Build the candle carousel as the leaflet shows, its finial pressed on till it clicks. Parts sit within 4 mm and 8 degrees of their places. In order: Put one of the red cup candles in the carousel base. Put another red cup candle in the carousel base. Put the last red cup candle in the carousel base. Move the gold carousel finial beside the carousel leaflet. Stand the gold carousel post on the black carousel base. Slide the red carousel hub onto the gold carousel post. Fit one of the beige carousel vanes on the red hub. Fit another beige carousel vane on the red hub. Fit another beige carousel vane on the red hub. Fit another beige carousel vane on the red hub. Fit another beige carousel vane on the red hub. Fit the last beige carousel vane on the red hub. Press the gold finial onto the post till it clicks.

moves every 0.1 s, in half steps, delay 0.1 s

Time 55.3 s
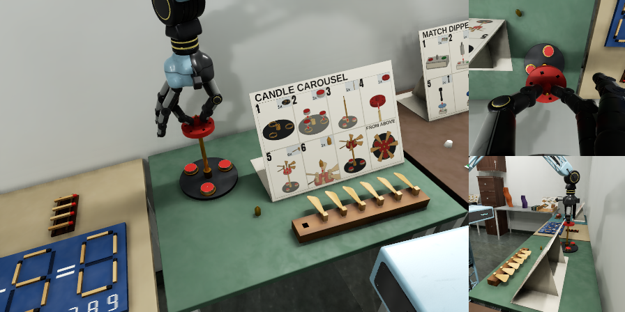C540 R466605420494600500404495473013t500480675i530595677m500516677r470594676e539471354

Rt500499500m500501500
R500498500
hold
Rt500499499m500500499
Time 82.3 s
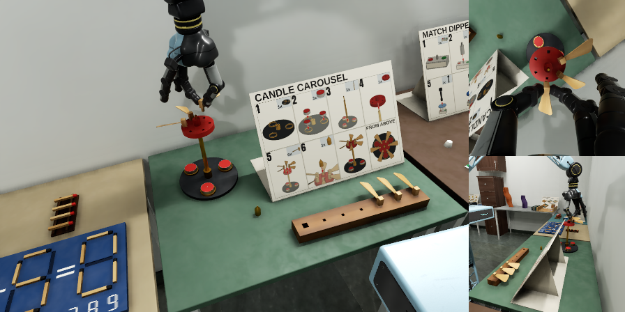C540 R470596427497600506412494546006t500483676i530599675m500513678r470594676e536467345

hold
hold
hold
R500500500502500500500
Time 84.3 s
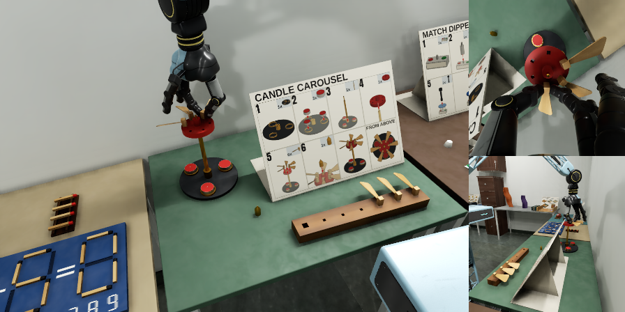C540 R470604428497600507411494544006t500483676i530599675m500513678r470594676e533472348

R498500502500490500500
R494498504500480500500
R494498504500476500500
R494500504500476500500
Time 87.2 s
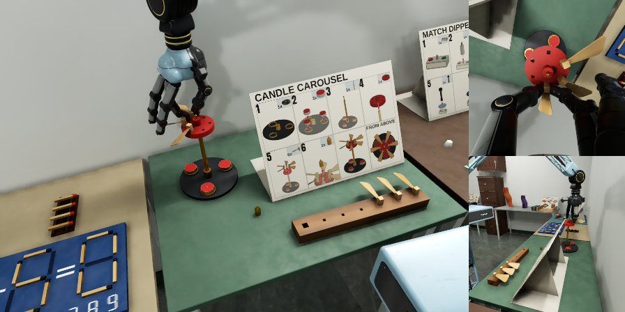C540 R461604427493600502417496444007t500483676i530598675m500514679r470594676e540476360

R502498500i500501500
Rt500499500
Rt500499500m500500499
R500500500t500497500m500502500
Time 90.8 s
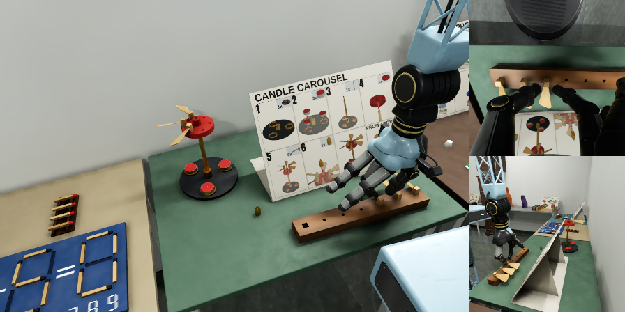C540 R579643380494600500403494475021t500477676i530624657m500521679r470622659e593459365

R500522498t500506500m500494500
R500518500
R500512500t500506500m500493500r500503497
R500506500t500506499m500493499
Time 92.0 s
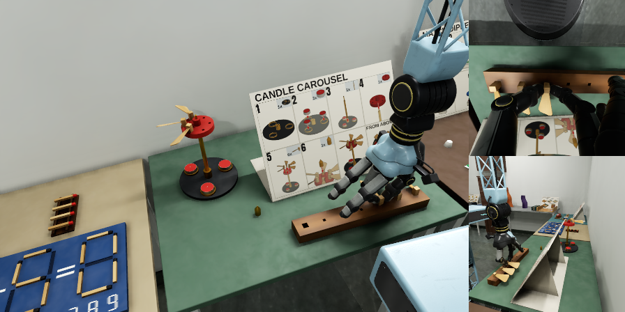C540 R579646380494600500403494475007t500484676i530615665m500514678r470613667e592463370

R469436508498504500500i500492505r500495503
R449418517500510500500i500492505r500498501
R430408524500516500500i500492505r500496502
R418408529500522498500i500492505r500495503e456450403
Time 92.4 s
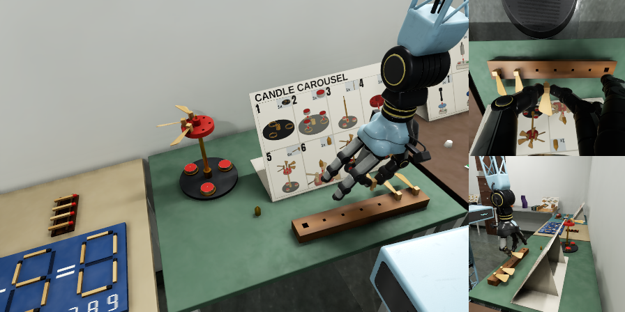C540 R568629383493600500402494482007t500484676i530604672m500514678r470606671e589450350

R414410531500526498500e453462411
R408410532500528500500i500496502r500496502e463470422
R408414532500526500500
R408420536502526500500
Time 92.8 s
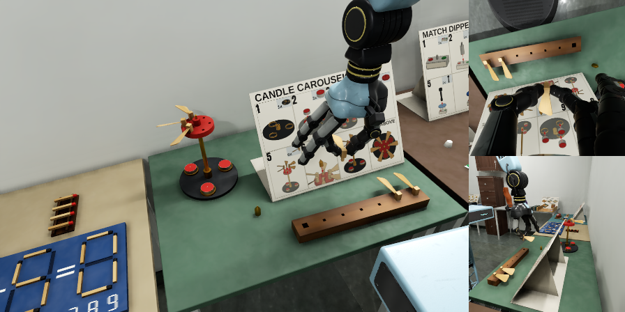C540 R549609390494600502400494501007t500484676i530598675m500514678r470600674e581443333

R403424538502526500500i500499500r500498501
R401428538500526500500
R399434540500528500500i500498500r500497501
R395440544502526500500
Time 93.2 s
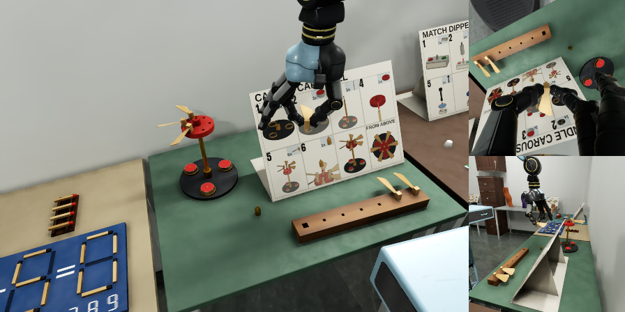C540 R531595398495600504402494519006t500484676i530597676m500514678r470599675e576442328

R391446543502526498500
R389456547502526500500i500499501r500498501
R387466549502524500500
R387482553502518500500
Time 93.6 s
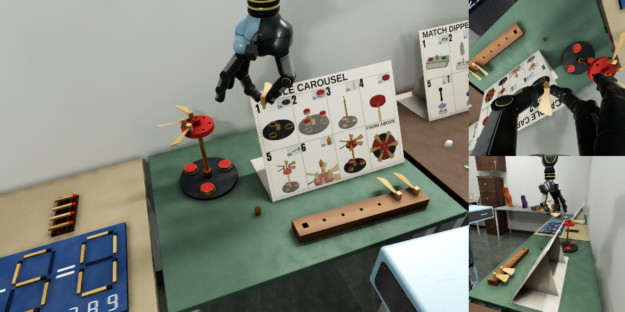C540 R504583409497600505408495540006t500484676i530595676m500514678r470596676e563446331

R384496555502510500500
R388520557e421556547
R396540554502502502500e421564549
R415556547e431566550
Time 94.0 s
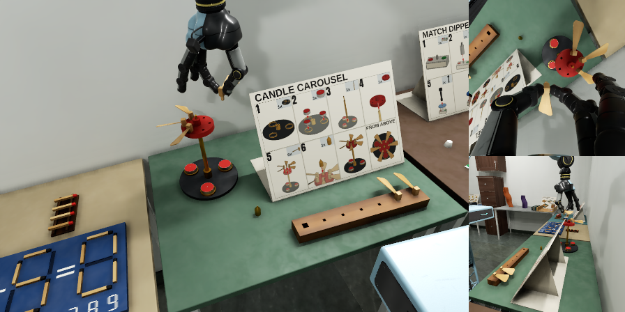C540 R483585420498600506410496544006t500484676i530594677m500514678r470595676e551455339

R433564540e445560545
R460554528e464542532
R481536513e481524519
R496516504e494508508
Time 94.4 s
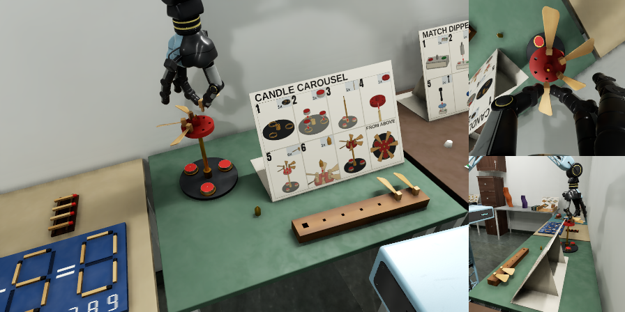C540 R470597427498600506411495545006t500484676i530594677m500514678r470595677e538468348

Re500502502
hold
R502500500
R502500500
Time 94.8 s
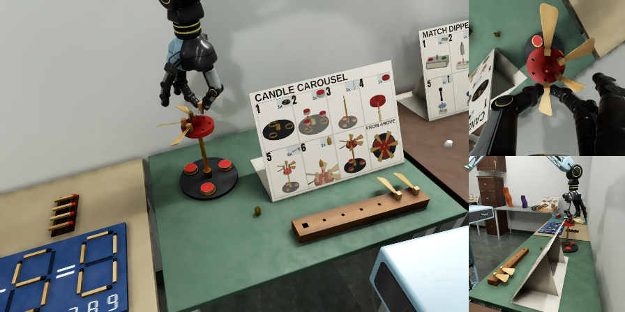C540 R470598428497600507411494545006t500484676i530594677m500514678r470595677e537469349

hold
R502500500
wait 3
R502502500
R504506500
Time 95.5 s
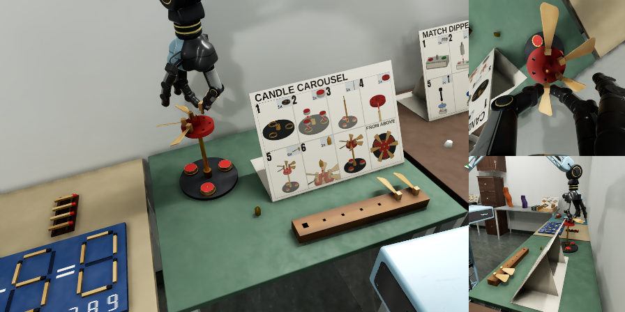C540 R470598428497600507411494545006t500484676i530594677m500514678r470595677e538469349

R504510500
R500508502
R500508500
R500510500
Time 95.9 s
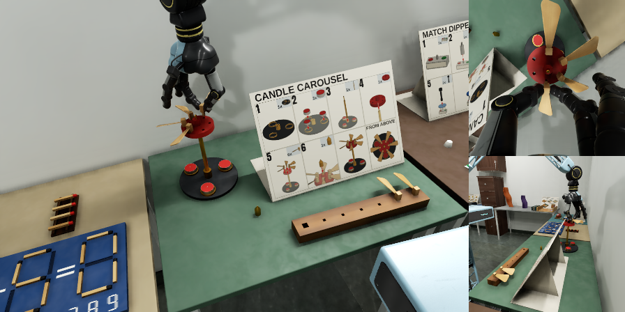C540 R470600428497600507411494545006t500484676i530594677m500514678r470595677e537470350

R500512500
R500510500
R502510500
R502510500498500498500
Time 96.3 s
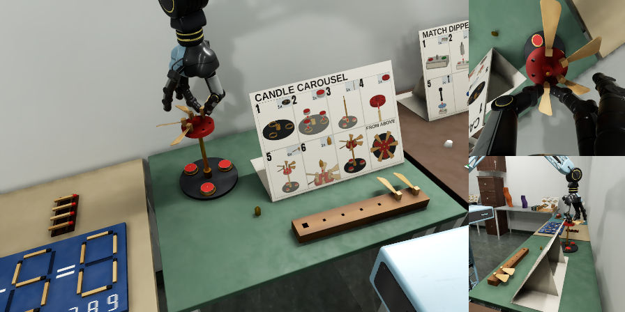C540 R470602428497600507411494545006t500484676i530594677m500514678r470595677e537471350

R500510500
R498510500
R498508500500498498500
hold
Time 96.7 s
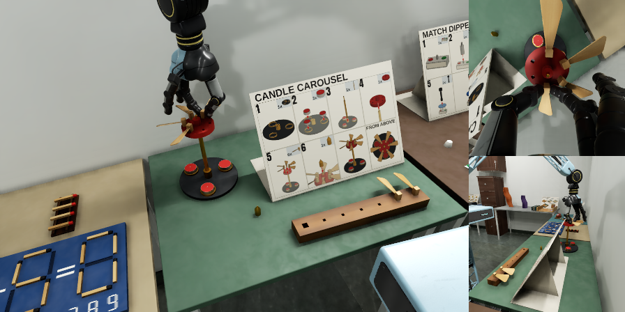C540 R470605428498600506410496544006t500484676i530594677m500514678r470595677e535472351

R500502500500500500500
hold
R502500500
hold
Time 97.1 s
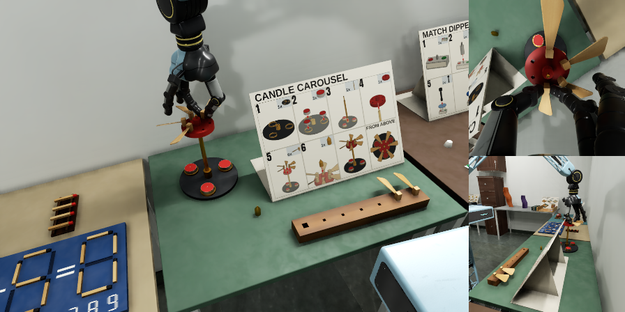C540 R470605428498600506410496544006t500484676i530594677m500513678r470595677e535472351

hold
hold
R498500500500490500500
R496500502500482500500
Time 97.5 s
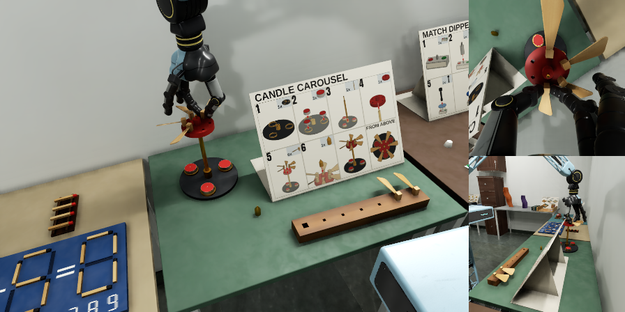C540 R470605428498600506409496541006t500484676i530594677m500514678r470595677e535472352

R494500504500478500500
R492500502500474500500
R492498502500472500500
R494498504500472500500
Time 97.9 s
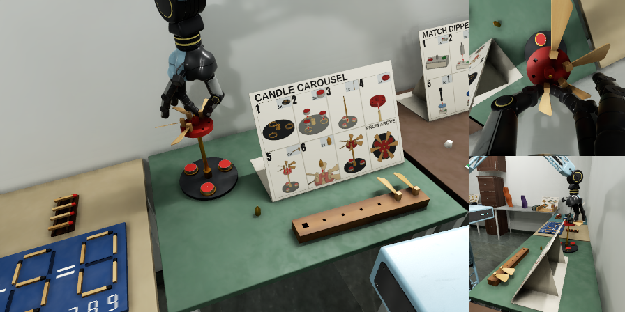C540 R468605428497600505403496524006t500484676i530594677m500514678r470595677e537473354

R492500503500470500500
R490500501500468500500
R490500499500466500500
R492500500500464500500
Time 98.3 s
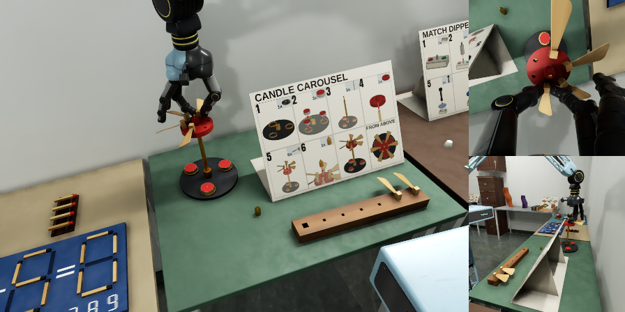C540 R467605429497600505400497503006t500484676i530594677m500514678r470595677e538474356

R490500499500464500500
R490498499500466500500
R490498499500466502500
R490500497500466502500
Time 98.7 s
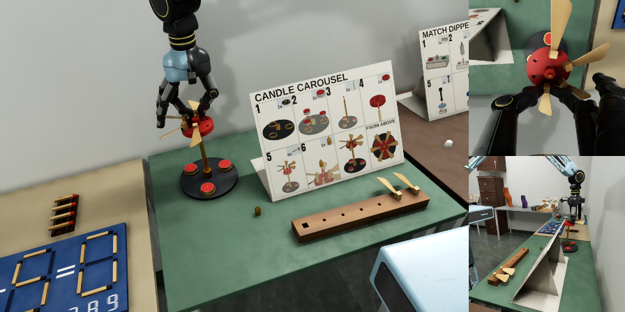C540 R464605429496600504403497476006t500484676i530594677m500514678r470595677e540475359

R492500498500468500500
R492500496498472500500
R494500496500474500500
R496500498500474500500
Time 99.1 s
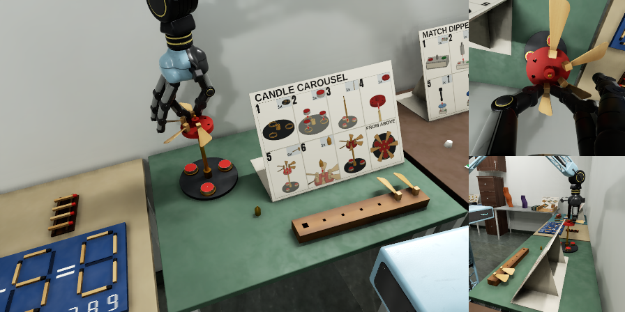C540 R462605428495600503412497452006t500484676i530594677m500514678r470595677e542476362

R494500496500476500500
R494500498500480500500e498502502
R498498498500494500500
R502498500500506500500
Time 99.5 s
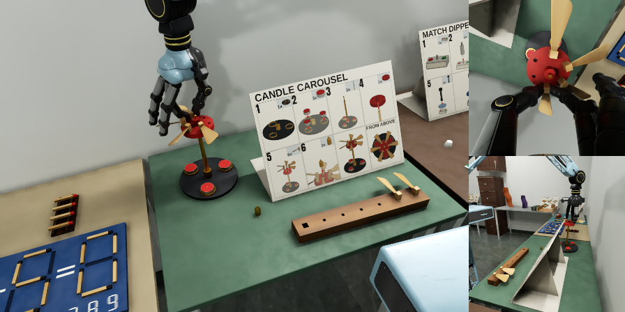C540 R461605427495600502419497441006t500484676i530594677m500514678r470595677e542477363

R504500502500508500500
hold
R500500500
hold
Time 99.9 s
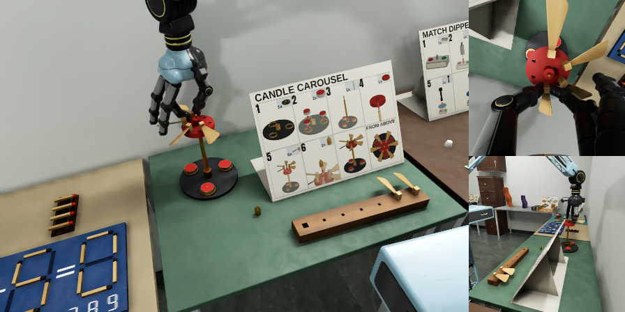C540 R462605428495600502417497444006t500484676i530594677m500514678r470595677e542477363

hold
hold
R500498500t500505498m500493497
Rt500501500m500499500
R500498500t500499500m500501500
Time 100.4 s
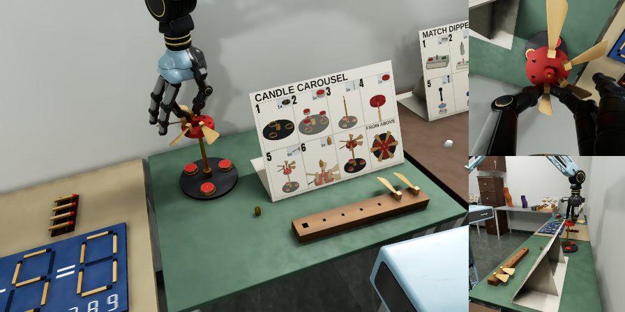C540 R462604428495600502417497444007t500484676i530594677m500514678r470595677e542477363

hold
Rt500499500m500500499
Rt500498500m500501500
Rt500496500m500503500
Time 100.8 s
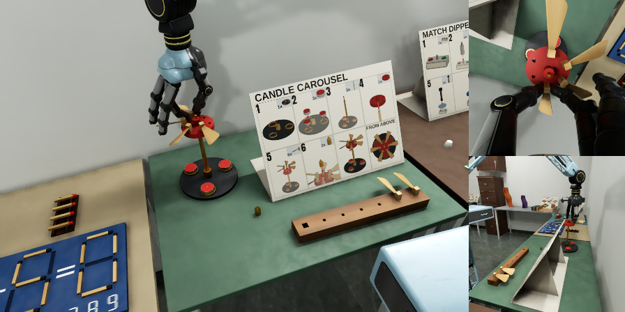C540 R462604427495600502417497444011t500482676i530594677m500516678r470595677e542477363

R502492500m500503500
R502480500t500500499i500507497m500500499r500507497
R508464497t500498500i500517491m500502500r500517491
R519452491t500498500i500523486m500503500r500522486
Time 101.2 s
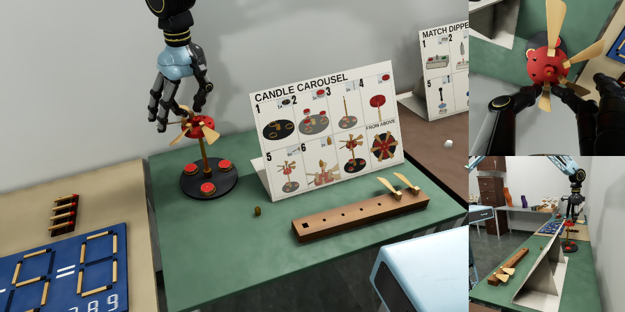C540 R462600427495600502417497444015t500479676i530601674m500518678r470601674e543474361

R547452479500502500500i500520486r500519487
R582462463498506500500r500514489
R609478455498508500500i500509493r500509493
R621496453498510500500
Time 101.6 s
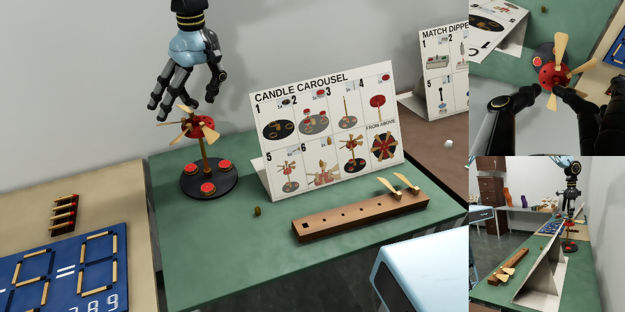C540 R478592420494600502415496447020t500477676i530621660m500521678r470622660e555462354

R625514454498510500500i500504497r500503497
R625524454496510498500r500501499
R623530455496510498500
R621534457496512500500r500504497
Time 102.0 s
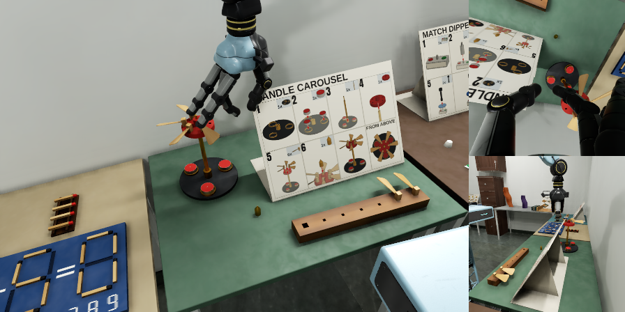C540 R501596411494600502412496453020t500477676i530625657m500521678r470622659e565454348

R621540459496512500500r500503497
R621544459498510498500r500502498
R619548461498510498500e533486488
R618550463498512500500e532492496
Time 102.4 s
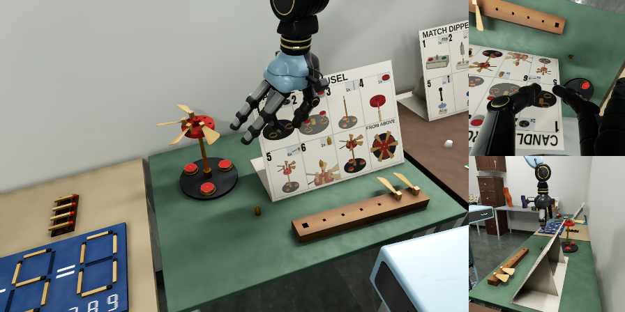C540 R531607401494600501408495462020t500477676i530625657m500521678r470625657e578447343

R618554465496512500500
R618556465496510500500
R614558467498510500500
R614560467498512500500
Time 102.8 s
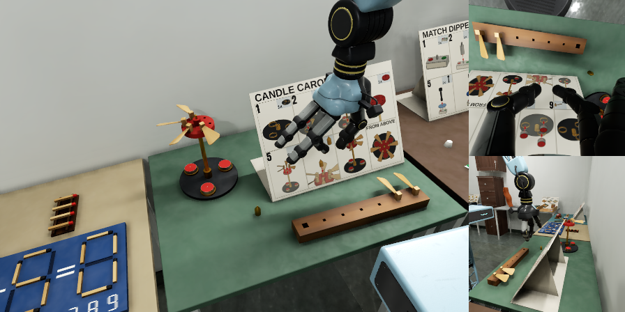C540 R556619393493600499405494470020t500477676i530625657m500521678r470625657e587448346

R612564469
R612566471500506498500
R606564472500504498500
R594560474
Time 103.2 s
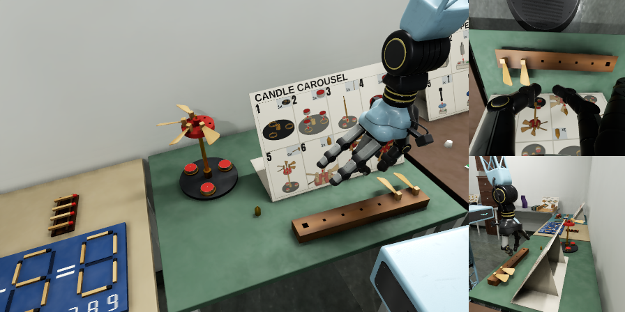C540 R577631387494600499404494474020t500477676i530625657m500521678r470625657e595451354

R571548480
R547534489
R522518493
R508506498
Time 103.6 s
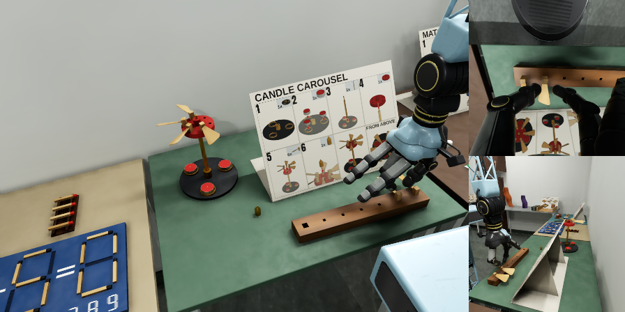C540 R591641383494600499404494475020t500477676i530625657m500521678r470625657e604458364

hold
R500498500500500500500
hold
R500500500
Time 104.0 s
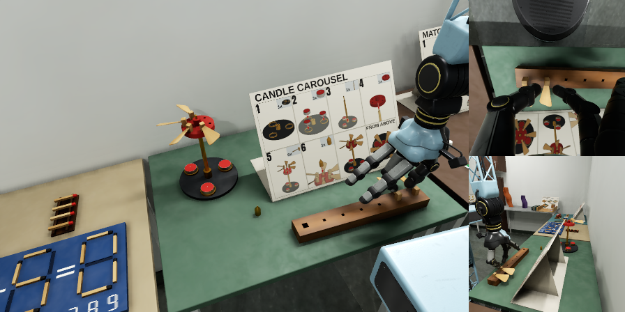C540 R591641383494600499404494474020t500477676i530625657m500521678r470625657e604458364

R498504500
R498512500
R498518500
R496522498t500501500m500499500
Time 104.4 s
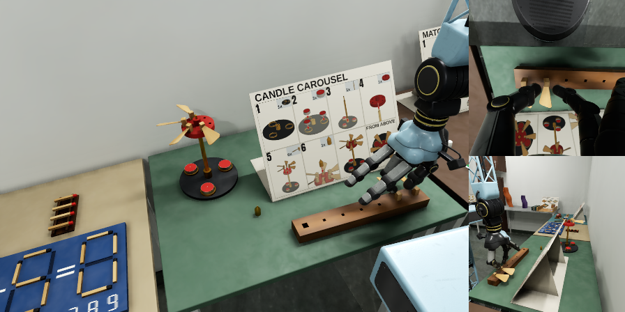C540 R591643383494600499404494474020t500477676i530625657m500521678r470625657e604460367

R496522498t500504500m500496500
R498520500t500506500m500494500
R500514500
R502508500t500506500m500494500
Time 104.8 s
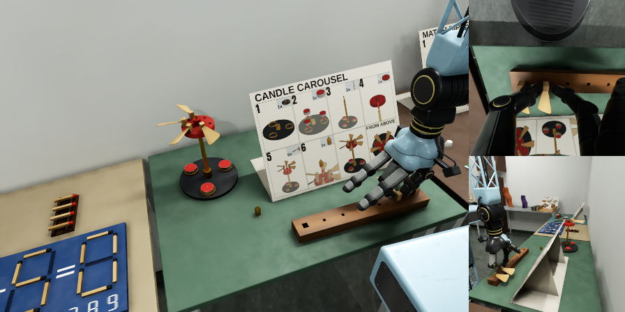C540 R590647383494600499404494474013t500481676i530625657m500517678r470625657e603463370

Rt500506500m500494500
Rt500502499m500496498
Rt500505498i500498502m500491496r500496504
R498502500t500508496i500493506m500486493r500493506
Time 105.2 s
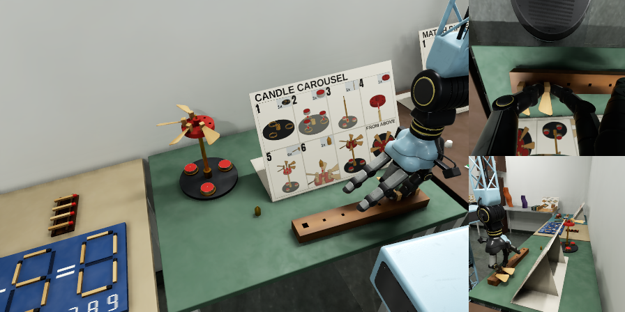C540 R591648383494600499404494474008t500483677i530625657m500515679r470625657e603464371

Rt500509495i500491508m500485493r500493506
R500492500t500510496i500491507m500485494r500492506
R500478498i500492506r500492506
R492458503i500493505r500492506
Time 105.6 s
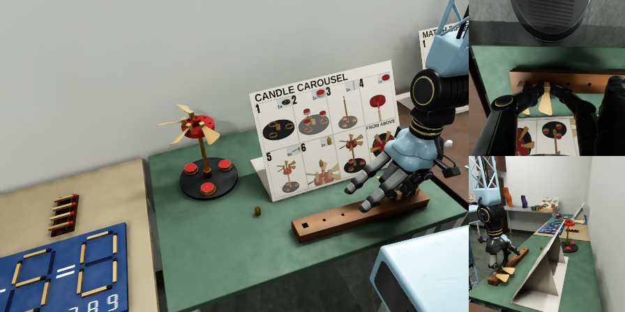C540 R590646383494600499404494474006t500484676i530612668m500514678r470615665e603462369

R475438510i500497502r500492505
R453418519r500492505
R434404524i500501499r500492505e466440406
R420400529r500492505e462446405
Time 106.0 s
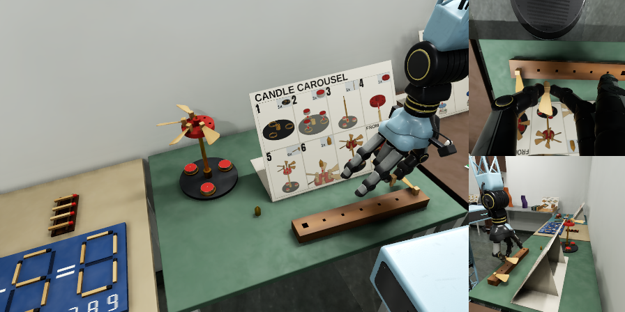C540 R583632386494600499403494475006t500484676i530606672m500514678r470607670e601454358

R412400533500502500500e467456416
R410404535500510500500e470466428
R406410536500520500500e470476440
R401416538500526500500e469484452
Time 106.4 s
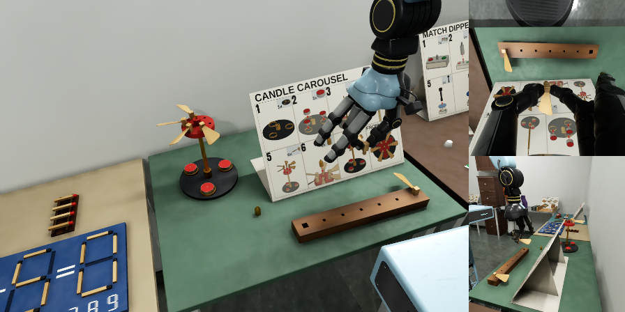C540 R565610393494600500402494480006t500484676i530603673m500514678r470600674e593443339

R397420538500532500500
R395426538500536502500
R391432539500536502500
R387442543500534500500
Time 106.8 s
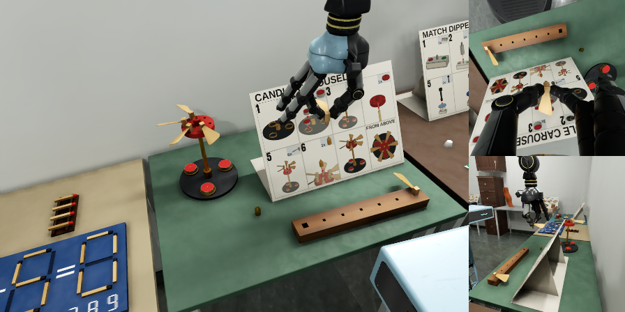C540 R543593401494600502400494504006t500484676i530603673m500514678r470600675e586441330

R383450543502534500500
R379460543502534500500
R379470543502534500500
R377484545502534500500
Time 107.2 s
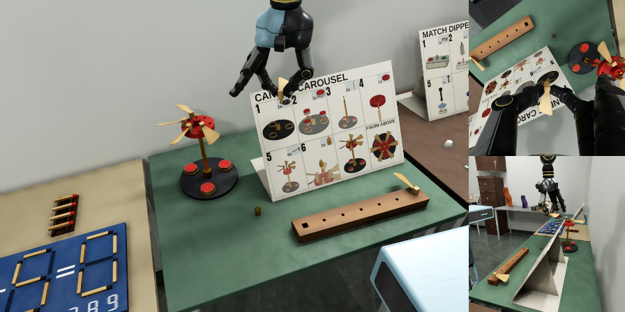C540 R514582412496600504406495533006t500484676i530603673m500514678r470600675e573445335

R373498544502532502500
R375516544502522502500
R379536543502512502500
R389552539
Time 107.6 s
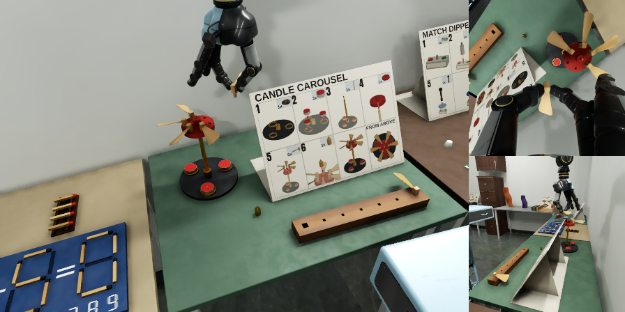C540 R487585422496600505413494549006t500484676i530603673m500514678r470600675e556456346

R406562532
R433556522
R459542514
R482522507
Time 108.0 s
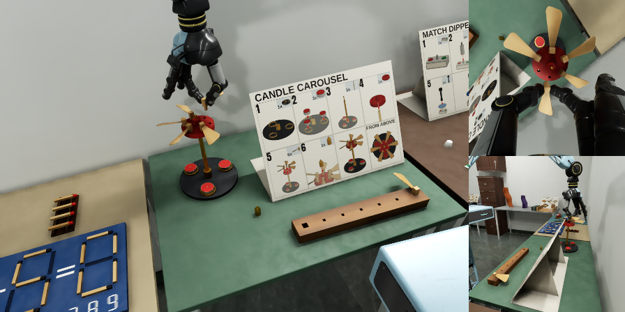C540 R471596427496600505413494549006t500484676i530603673m500514678r470600675e544468354

R496508502
hold
hold
hold
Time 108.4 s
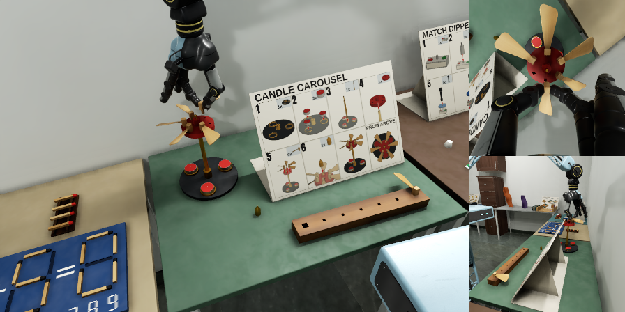C540 R471597428496600506413493549006t500484676i530603673m500514678r470600675e543468354

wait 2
R502504502
R502510502
R502512500
R502512500
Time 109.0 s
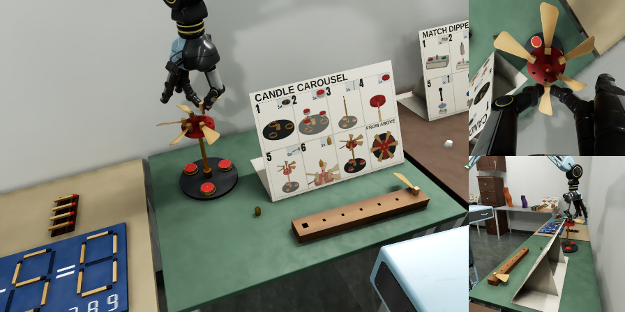C540 R471599428495600506413493549006t500484676i530603673m500514678r470600675e543469355

R500510500
R500512500
R500510500
R502510500
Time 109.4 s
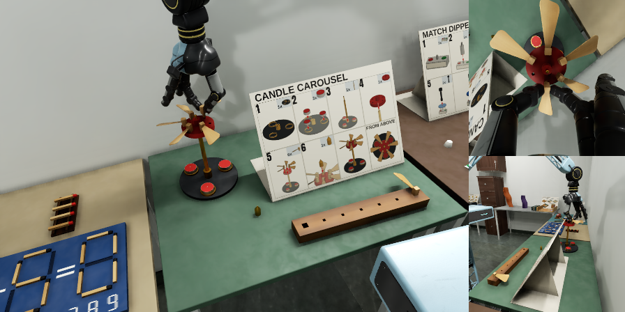C540 R471601428495600506413493549006t500484676i530603673m500514678r470600675e542470355

R500510500500496500500
R498512500500494500500
R498510500500492500500
R500508502500492500500
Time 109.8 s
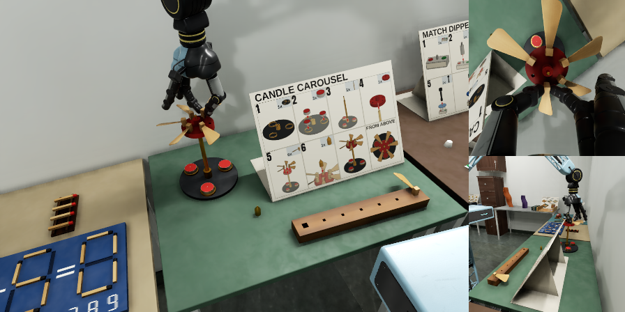C540 R471604428495600506411493546006t500484676i530603673m500514678r470600675e542471357

R500504502
hold
hold
hold
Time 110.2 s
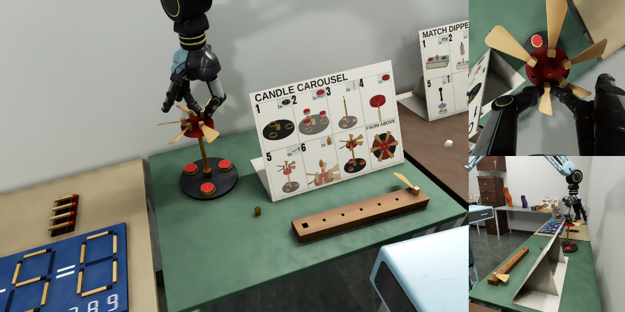C540 R470605428495600505410493543006t500484676i530603674m500514678r470600675e542471357

Rt500507498i500504498m500489496
R500498500t500502499i500501499m500497499
Rt500499500i500499500m500501500
Ri500499501
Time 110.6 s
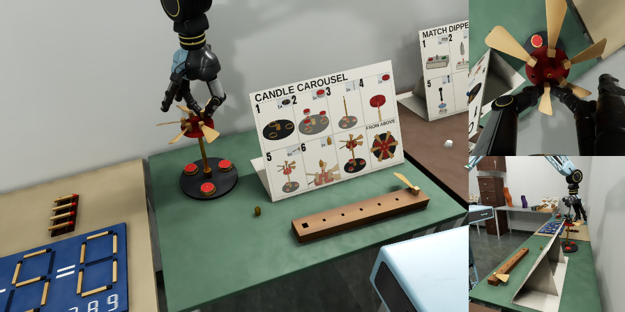C540 R470604428495600505410493544008t500484676i530604673m500515678r470600675e542471357

Rt500499500m500501500
Rt500499500
Rt500497500i500501499m500503500r500503498
R502492500t500497499i500502499m500503499
